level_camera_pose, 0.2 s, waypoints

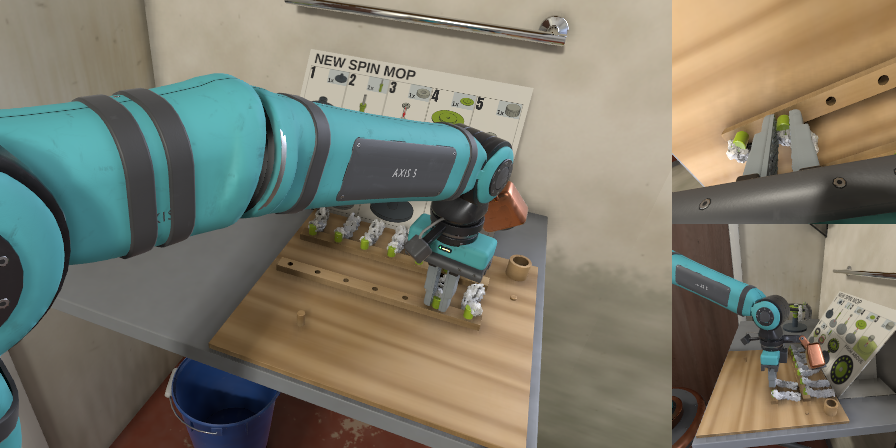R 186 506 565, 0 100 -1, -85 0 53, 13. Camera 545, 4 56 83, 100 -7 0
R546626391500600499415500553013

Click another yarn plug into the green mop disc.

R546607392500600500426500567000
